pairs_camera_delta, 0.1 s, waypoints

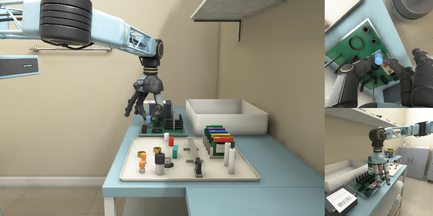R -56 33 1141, -4 97 23, -81 -17 56, 18, tips 0 -22 176, 30 98 175, 0 19 178, -30 96 176. Camera 321, 0 -98 -20

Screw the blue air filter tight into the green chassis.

rotation rx=-0.1 ry=+36.0 rz=+7.3 grip=-14 thumb thumb_x=+0 thumb_y=+10 thumb_z=-3 index index_x=+0 index_y=-3 index_z=+1 middle middle_x=+0 middle_y=-15 middle_z=-5 ring ring_x=+0 ring_y=-1 ring_z=+0
